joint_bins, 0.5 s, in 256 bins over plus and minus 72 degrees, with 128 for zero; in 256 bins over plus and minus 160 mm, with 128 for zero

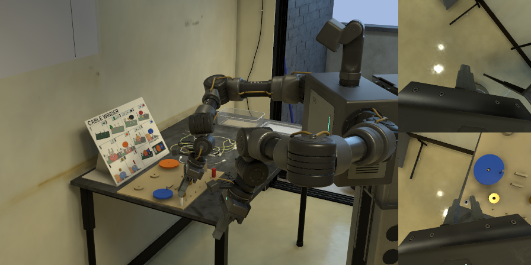R joints 84 35 -105 107 -66 -34 -17, 563 -239 70, 42 -3 -91, -8 -100 0, 26. L joints 104 47 -105 129 -76 -20 -9, 507 290 202, 42 0 -91, 0 -100 0, 0. Torso joints 712. Base. Camera 699 1454 925, -11 -93 -34, -99 12 0

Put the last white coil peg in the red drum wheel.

125 129 128 127 133 125 124 60 128 128 128 128 128 128 128 0 128 128 128 128
